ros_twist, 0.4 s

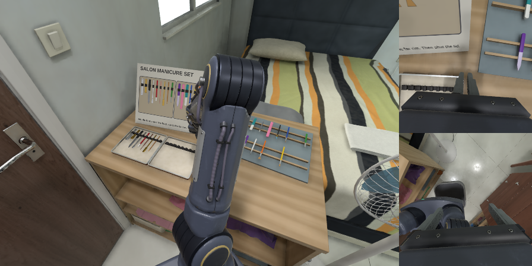R 240 -259 322, 0 0 -100, 0 -100 0, 110. L 251 595 61, 25 23 -94, 69 -72 1, 8. Base. Head 67 44. Camera 2 76 660, 28 66 -70, 92 -39 0

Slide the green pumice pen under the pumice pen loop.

right_twist: {linear: {x: 0.001, y: 0.000, z: 0.000}, angular: {x: 0.00, y: 0.00, z: 0.00}}
right_gripper: {position: 0.110}
left_twist: {linear: {x: 0.217, y: -0.099, z: 0.006}, angular: {x: 0.04, y: -0.04, z: -0.05}}
left_gripper: {position: 0.009}
cmd_vel: {linear: {x: 0.000, y: 0.000}, angular: {z: 0.000}}
head: {pan: 0.00, tilt: 0.00}
